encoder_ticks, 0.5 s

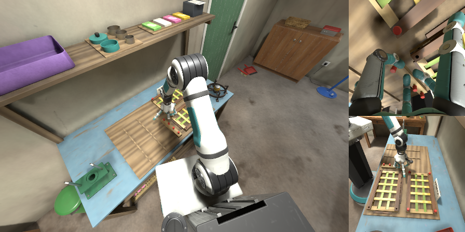R joints -6 43 103 0 34 158, 588 58 78, 0 0 -100, -88 -47 0, 26, tips 0 -21 132, 110 -35 132, 12 17 133, -12 17 133, -113 -37 129. Torso joints 785. Base. Camera 13 168 881, 56 -16 -81, -27 -96 0
1978,2537,3218,2049,2434,3844,26,0,-21,132,110,-35,132,12,17,133,-12,17,133,-113,-37,129,785,0,0,2048

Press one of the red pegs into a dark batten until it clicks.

1923,2526,3250,2048,2413,3894,26,0,-21,132,113,-37,128,12,17,133,-12,17,133,-113,-37,129,785,0,0,2048
